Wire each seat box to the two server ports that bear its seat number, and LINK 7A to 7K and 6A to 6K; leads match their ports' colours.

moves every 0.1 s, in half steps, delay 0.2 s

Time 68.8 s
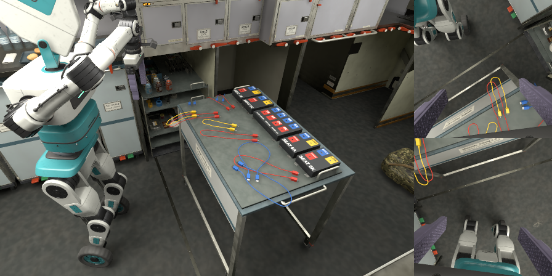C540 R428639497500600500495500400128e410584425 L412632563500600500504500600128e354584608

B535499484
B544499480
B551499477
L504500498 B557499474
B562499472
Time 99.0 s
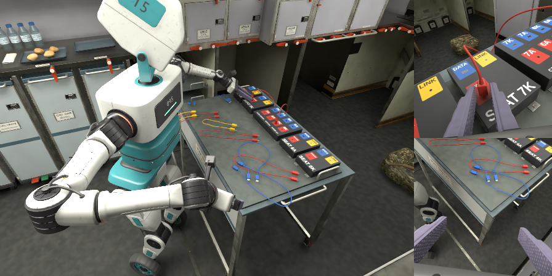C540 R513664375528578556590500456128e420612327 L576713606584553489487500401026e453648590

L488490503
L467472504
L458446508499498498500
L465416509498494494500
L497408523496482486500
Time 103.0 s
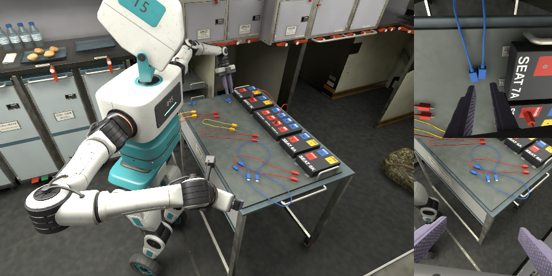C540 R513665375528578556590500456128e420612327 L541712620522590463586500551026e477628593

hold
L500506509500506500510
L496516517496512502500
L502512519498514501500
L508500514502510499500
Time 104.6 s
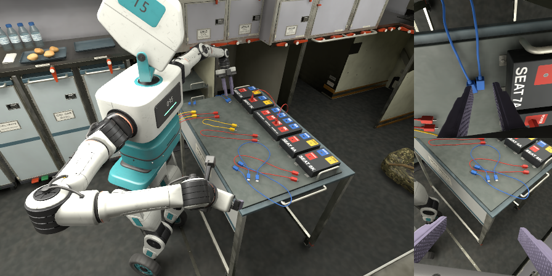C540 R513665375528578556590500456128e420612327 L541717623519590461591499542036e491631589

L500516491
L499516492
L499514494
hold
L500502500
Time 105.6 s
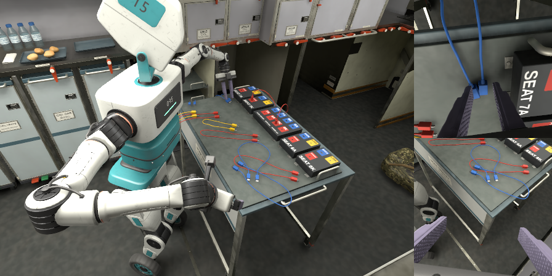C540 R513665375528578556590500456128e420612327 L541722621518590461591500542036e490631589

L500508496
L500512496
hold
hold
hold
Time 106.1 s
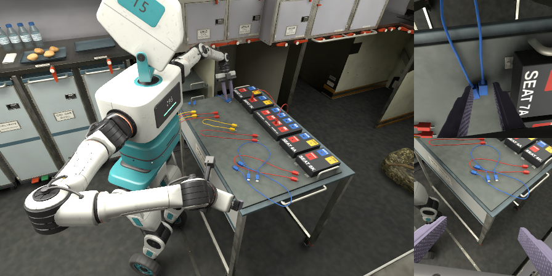C540 R513665375528578556590500456128e420612327 L541722620519590462590499543035e490631589

hold
hold
L501502497506512504491
L501490502513522505500
L500484520518514505500
L498486536520504506500
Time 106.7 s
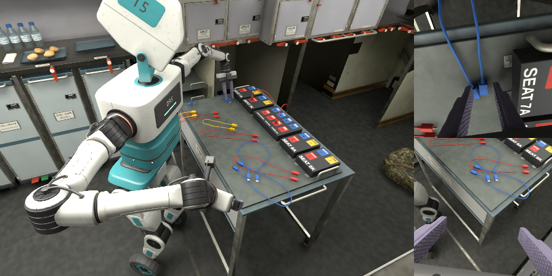C540 R513665375528578556590500456128e420612327 L541722620514592463593501537036e490631589

L497500534516500506500
L497512528511500504500
L498522516
L498524505
L490516498
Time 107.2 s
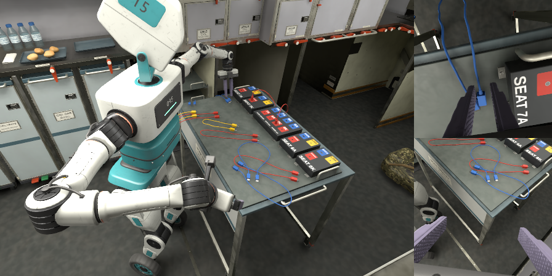C540 R513665375528578556590500456128e420612327 L540722628508597476594500533026e489630590

L484506494
L481500491
L485498491
L504500498
L520500502
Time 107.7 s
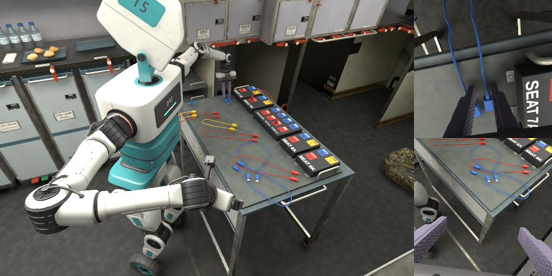C540 R513664375528578556590500456128e420612327 L537725626508597476594500533026e486630591

L523500492497500499500
L515498480495500498500
L509498474489500496500
L507500475488500497500
L504500483492500497500e504496500
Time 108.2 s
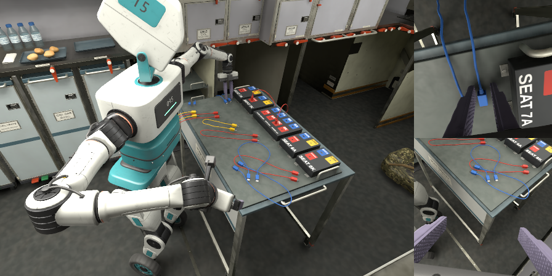C540 R513665375528578556590500456128e420612327 L541724624509596473594500533026e488630590

L500500491e493492505
L496500495
hold
L502498499
hold
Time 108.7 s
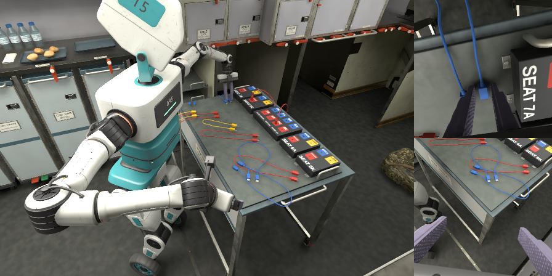C540 R513665375528578556590500456128e420612327 L541724620511594469594500533026e488630590

hold
L500500500500500500474
hold
hold
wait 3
L501498497
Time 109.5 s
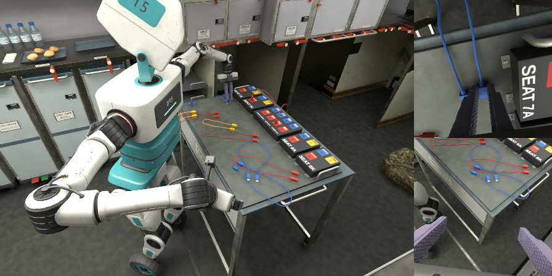C540 R513665375528578556590500456128e420612327 L541724620511594469594500533015e488630590

L505488487
L510476474
L523474447
L533472425
L529436437
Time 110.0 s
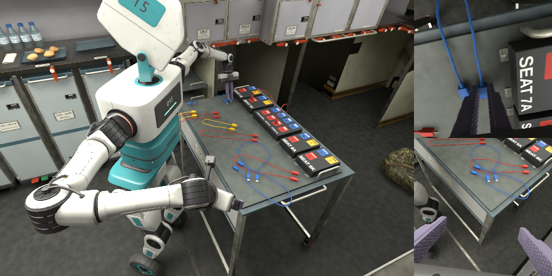C540 R513665375528578556590500456128e420612327 L542722617511594469594500533015e484628591

L517394460
L514376472499502498500
L520380476503508492500
L543406473516522476500
L563436468529536461500
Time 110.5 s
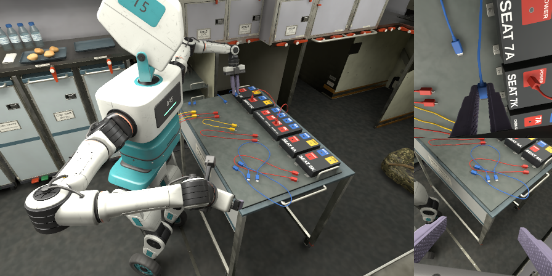C540 R513665375528578556590500456128e420612327 L549700603512595470595498533015e474624593

L574468465537544455500
L581490465544544455500
L581500467549544457500
L579500466552542460500e494502501
L579502466553540462500e511504500
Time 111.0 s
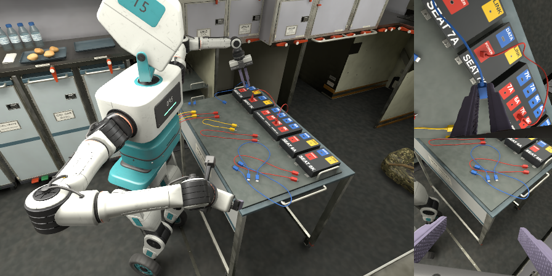C540 R513665375528578556590500456128e420612327 L566685595537593490593463495015e467622594

L579500466557538464500e522502499
L572502469557534471500
L565502469554530474500
L561508474553524477500
L558512477552520479500
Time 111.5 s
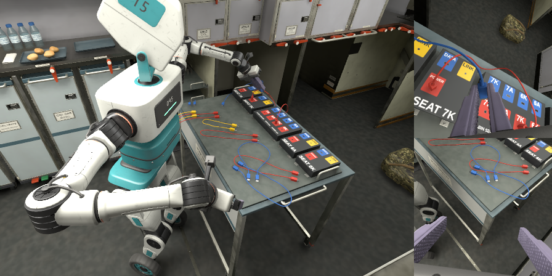C540 R513664375528578556590500456128e420612327 L588685586566573515565453440015e471622593

L557520480555518480500
L555530480556516482500
L548548479552514484500
L537562484546512486500
L520560491529506492500
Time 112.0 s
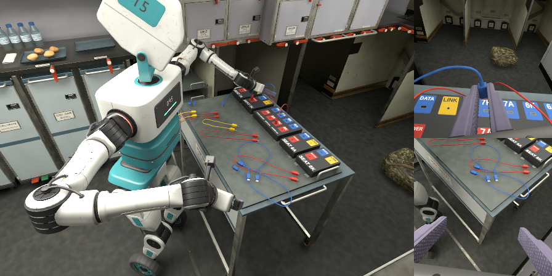C540 R513665375528578556590500456128e420612327 L604690579582547532544482412015e488627590

L506548498509502496500
L500526500
hold
L500500500501500502500
hold
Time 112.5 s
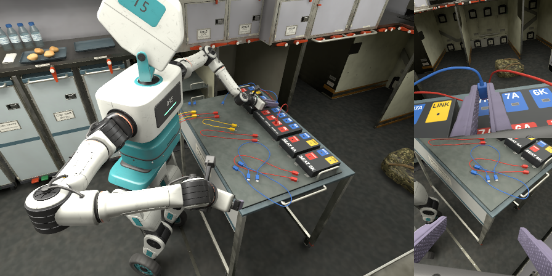C540 R513665375528578556590500456128e420612327 L609704577587534536538499408015e502633584

hold
L499510503497500503500
L498522505497500508500
L497524503
L498518501
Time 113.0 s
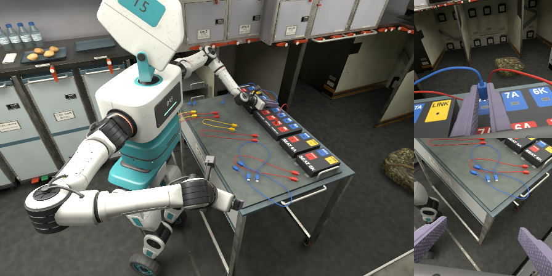C540 R513665375528578556590500456128e420612327 L609705577586536536538500408015e502633584

L498512501
L500510500
L500516500499500503500
L498520501
hold
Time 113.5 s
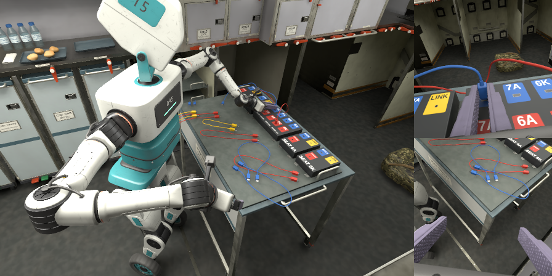C540 R513665375528578556590500456128e420612327 L608710578585538536538500408015e503634583

L498516501
hold
hold
L496534502498500510500
L494550501497500512500
L492560501497500512500
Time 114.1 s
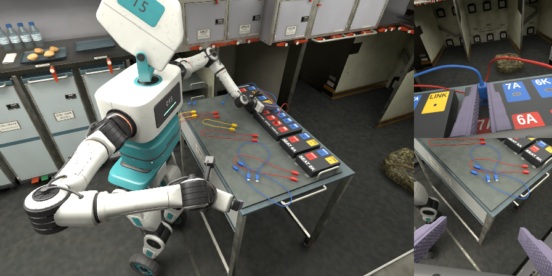C540 R513665375528578556590500456128e420612327 L608710577586537536539500408015e504635583

L490568502496500515500
L489566500
L489562500
L492544501496502515500
L496522500498502510500
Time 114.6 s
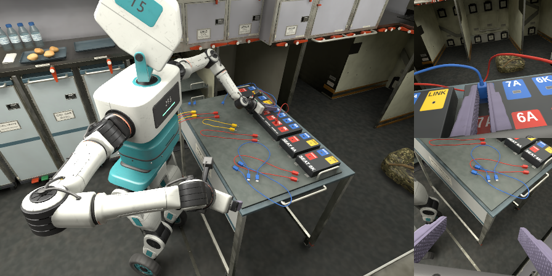C540 R512665374528577557590500456128e420612327 L608712577586536537539500408015e505636581

L497506499498502505500
L498494501499502503500
L498496501
L498500501499500503500
hold
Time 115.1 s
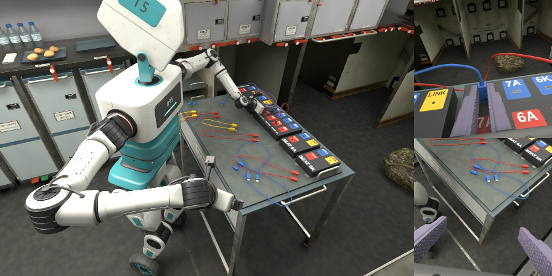C540 R514665375528578556590500456128e420612327 L608712577586537536538500408015e504636583

hold
L497502499500500500511
hold
hold
hold
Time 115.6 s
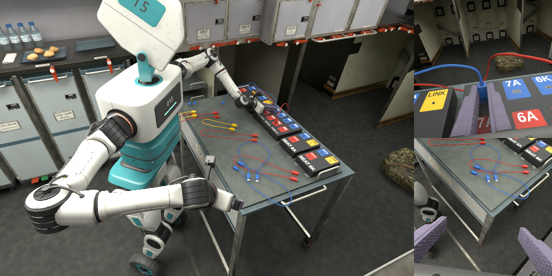C540 R513664375528578556590500456128e420612327 L608712577586538535538500408015e504635583

hold
hold
L497496499
L479486492
L459470485
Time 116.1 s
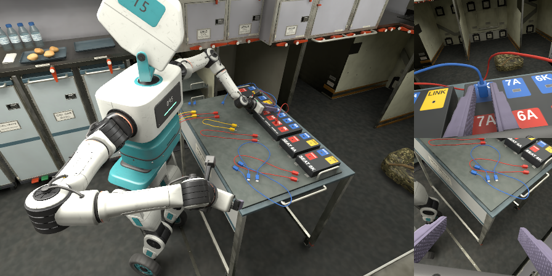C540 R513665375528578556590500456128e420612327 L608712577585538535538500408026e504635583

L452442484499500503500
L452418490493498505500
L452410506484498509500e409458537
L452414519474496516500e391466535
L448436527469496520500e396474521
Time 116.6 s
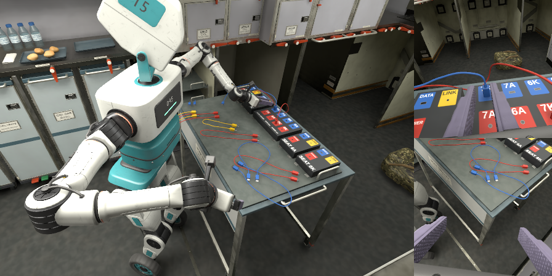C540 R513665375528578556590500456128e420612327 L597698574584542535539498408026e493629588

L447460528468496521500
L447480528466494521500
L448492527467492523500
L449500529468492523500
L451502528470492522500e462476497
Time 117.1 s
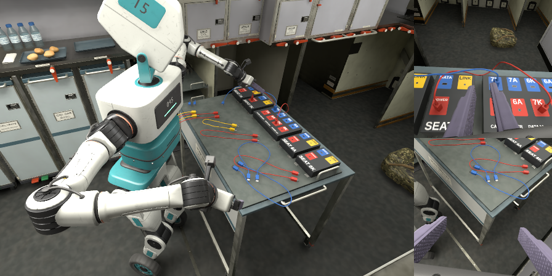C540 R513664375528578556590500456128e420613327 L582685582572565522546478414026e468620593

L447502528469490524500e471488498
L443502529468488527500
L435504535464486533500
L422504541458484540500
L412502543455480546500
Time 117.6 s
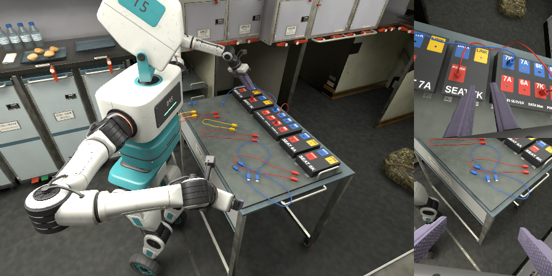C540 R513665375528578556590500456128e420612327 L567685590553584506560467428026e458614592

L410504544453478551500
L410516544454476555500
L413530545459476555500
L420550541467480554500
L432566534471482550500
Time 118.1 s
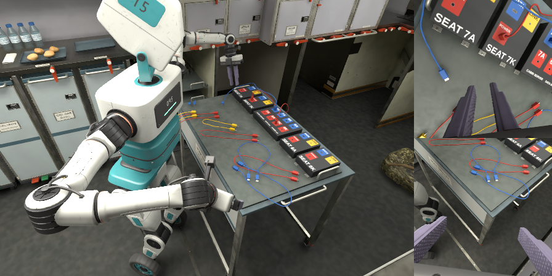C540 R513665375528578556590500456128e420612327 L543687602514595473587475457026e462615593

L453580523480486539500
L473588514490492526500
L488578507497496514500
L495558504
L497532503
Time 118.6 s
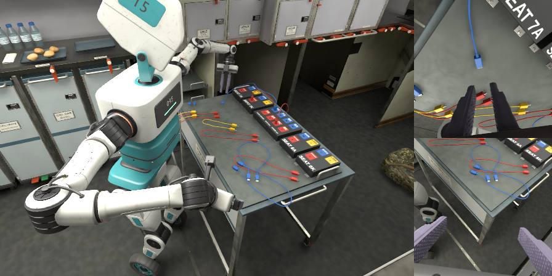C540 R513665375528578556590500456128e420612327 L529706609487587452596499471026e486624591

L501512502
hold
hold
L501518502494496502500
L502536506490494502500
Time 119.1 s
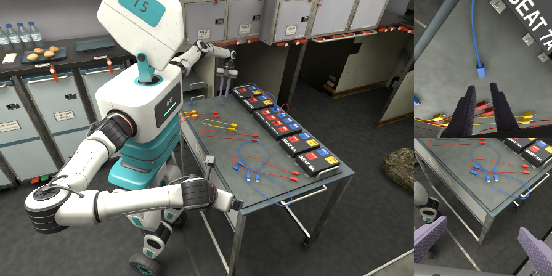C540 R513665375528578556590500456128e420612327 L529712609486587453596500472026e490628589

L506540504494496501500
L504532500e533586470
L497520499498498501500e518572472
Le507548482
hold
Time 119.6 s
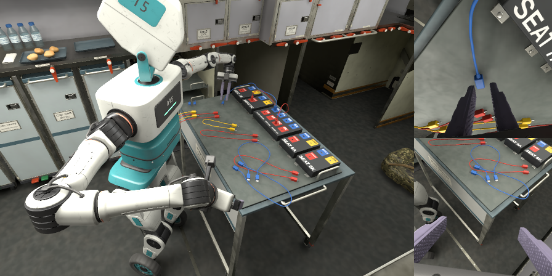C540 R513664375528578556590500456128e420612327 L531719610487585449597499474026e501641583

hold
hold
L501506502502500499500e493486509
L501510502e485468515
L500510500502500499500e484470513
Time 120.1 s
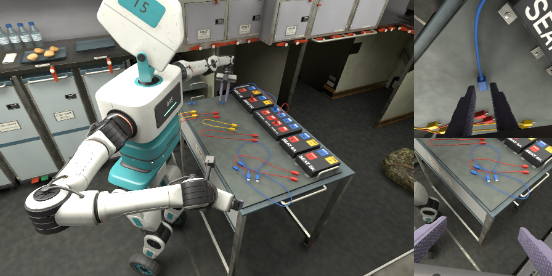C540 R513665375528578556590500456128e420612327 L529721610487584448597500475026e502647581

L500510500502500499500e490484507
Le494494502
L501502502502500499500
hold
hold
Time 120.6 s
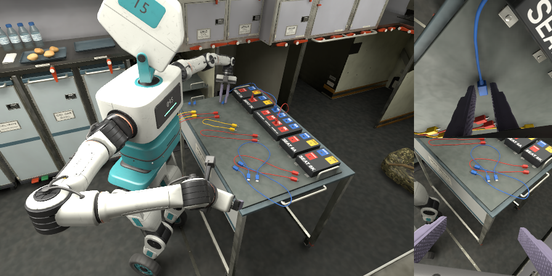C540 R513665375528578556590500456128e420613327 L529723610487585449597500475026e500642584

hold
L500500500500500500474
hold
hold
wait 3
L500496500
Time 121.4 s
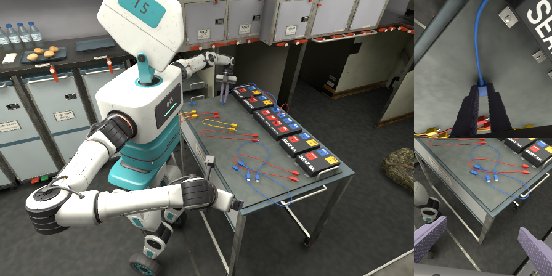C540 R513665375528578556590500456128e420613327 L529723610488586450597500475015e499640585

L500470500
L502440499
L500410500500500500500
L502392499
L508382499502502495500e456432515
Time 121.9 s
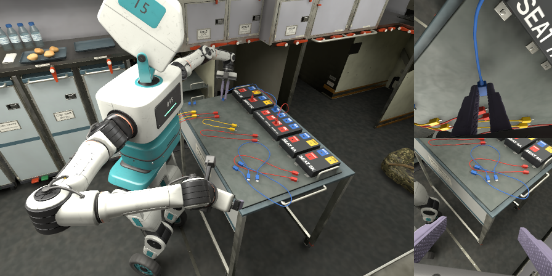C540 R513665375528578556590500456128e420613327 L530714610487586450597500475015e496633587

L522386499505506487500e455432507
L551414502517514469500
L579448501529520450500
L594476500536526443500
L599494503542528442500
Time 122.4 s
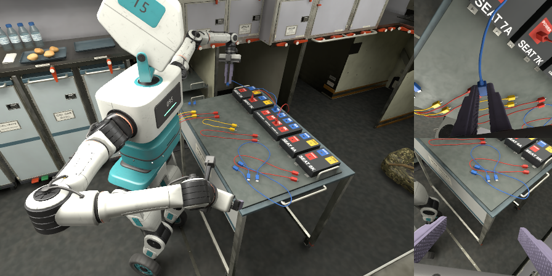C540 R513665375528578556590500456128e420612327 L538687610499592460593487467015e483615591

L602502504546528445500
L602502504549526446500
L600502504552526449500
L596502504554526453500
L580508502549520461500e515480494
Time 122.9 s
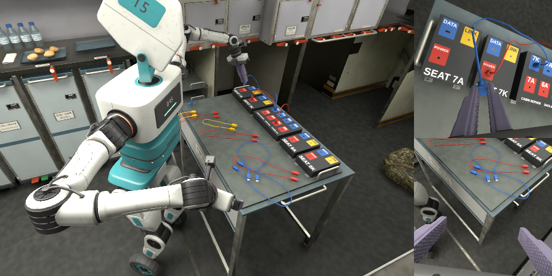C540 R513665375528578556590500456128e420612327 L565685611541591496567467434015e468606591

L564512502541514469500
L551514502533512477500
L539518498525510483500
L530520498522508486500
L528520503520506487500
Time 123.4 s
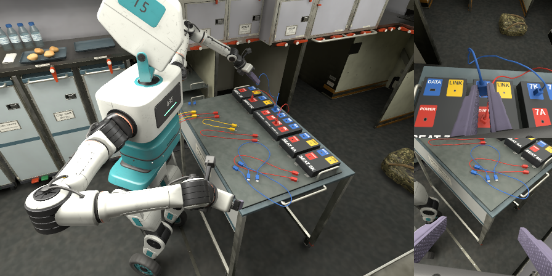C540 R513665375528578556590500456128e420612327 L584687612567571521546482413015e473602589

L528522505522504486500
L528528503523504488500
L526534500521504489500
L518540501518504490500
L511544500512502493500
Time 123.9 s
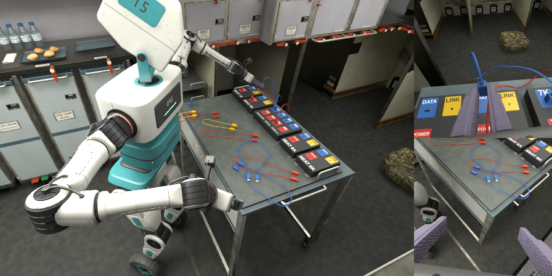C540 R513665375528578556590500456128e420612327 L591694612576558530540494409015e475615592

L504546500507502497500
L501536502
L498518501
hold
hold
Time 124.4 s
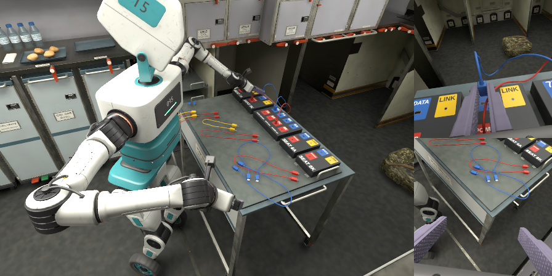C540 R513665375528578556590500456128e420612327 L593704612579552533538500408015e480624592

hold
hold
hold
hold
hold
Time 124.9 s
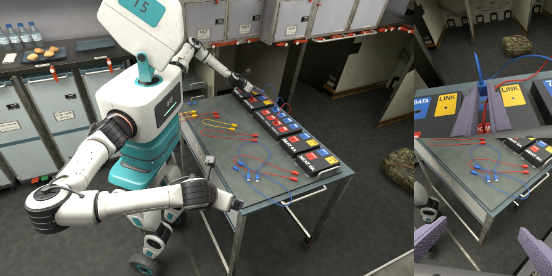C540 R513665375528578556590500456128e420612327 L593705612579552533538500408015e480624592

L499500503
L494506511501500497500
L490512522502500495500
L493516518
L496518511
L497518503e503512501
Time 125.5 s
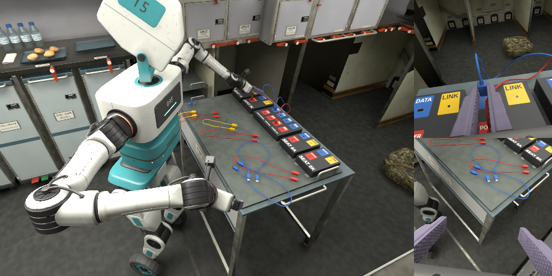C540 R513665375528578556590500456128e420612327 L592706615580550533538500408015e479625592

L497514499
L502508495
L503504488
L505504482
L505504482
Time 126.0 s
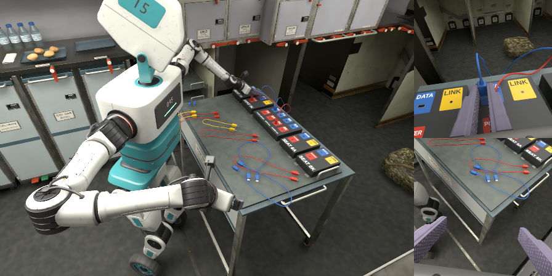C540 R513664375528578556590500456128e420613327 L592709616580550533538500408015e480627592

L502506488
L500508496
L499514498
L499520498
L497518499499500503500
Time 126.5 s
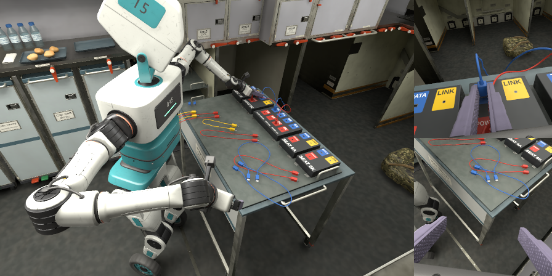C540 R513665375528578556590500456128e420613327 L593710613580550533538500408015e482627592

hold
hold
hold
hold
hold
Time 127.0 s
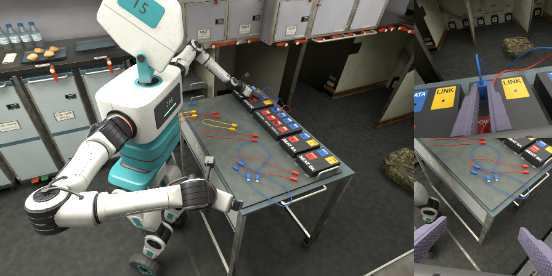C540 R513665375528578557590500456128e420613327 L593711613580549533539500408015e483628592

L497532499498500505500
L495548498497500508500
L493556499496502511500
L491562500
L491564500495502513500
L491560500
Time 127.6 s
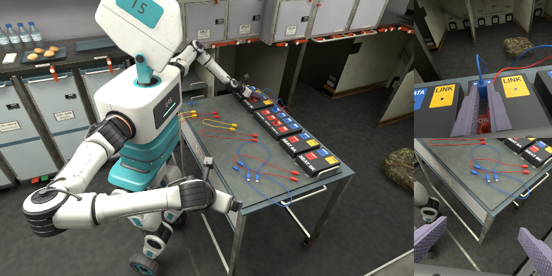C540 R513665374528577557590500456128e420613327 L593712613581548534539500408015e485628591

L493544499497502512500
L497524499497502508500
L500510500498502505500
L500498500499502503500
L500500500
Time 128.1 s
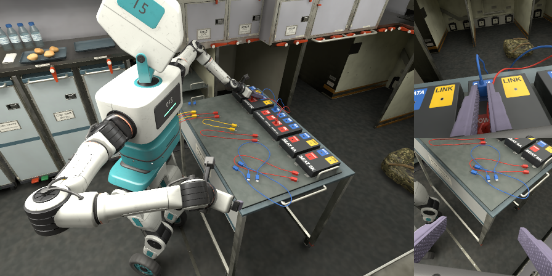C540 R513665375528578557590500456128e420613327 L593712613581549534539500408015e484628591

L500504500
hold
L498504501500500500500
hold
hold
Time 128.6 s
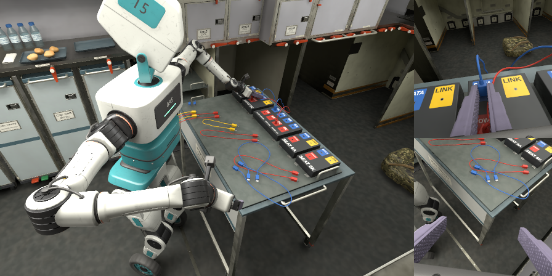C540 R513664375528578556590500456128e420613327 L593712613580550533538500408015e483628591

L500506500500500500511
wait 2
L500504500
L487494495
L468476486
L454448481498498501500e431478513
